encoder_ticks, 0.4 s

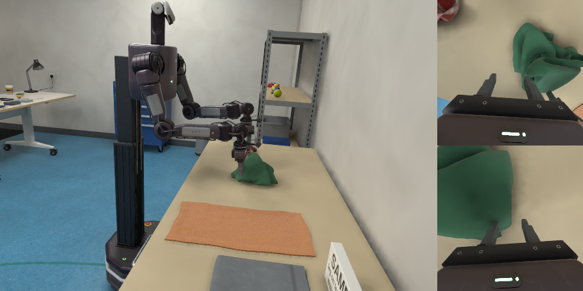R joints 14 -1 -9 81 -6 -88 18, 542 -157 859, 11 0 -99, -6 -100 0, 50. L joints 23 -7 -23 80 42 -101 14, 542 67 928, 4 -10 -99, 51 -86 11, 61. Torso joints 845. Base. Camera 585 -1554 1417, -11 95 -29, 99 14 6
2202,2041,1946,2974,1982,1045,2258,50,2304,1973,1783,2954,2523,903,2204,61,845,0,0,2048

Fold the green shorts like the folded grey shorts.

2204,2044,1941,2914,1986,1106,2257,50,2304,1973,1783,2953,2523,903,2204,61,845,0,0,2048
